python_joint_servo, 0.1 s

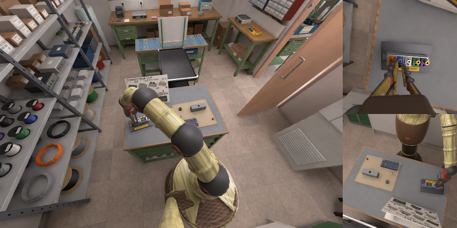R joints -34 47 26 64 0 43 19, 618 391 105, -1 -1 -100, 26 -97 0, 10. Torso joints 411. Base. Camera 48 183 1027, 52 -12 -85, -22 -98 1
arm.servo_j([-0.586, 0.816, 0.455, 1.121, 0.001, 0.757, 0.326])
arm.gripper.move(0.010)
torso.move(0.411)
base.move(0.000, 0.000, 0.000)

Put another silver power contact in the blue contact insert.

arm.servo_j([-0.585, 0.827, 0.453, 1.112, 0.001, 0.757, 0.326])
arm.gripper.move(0.025)
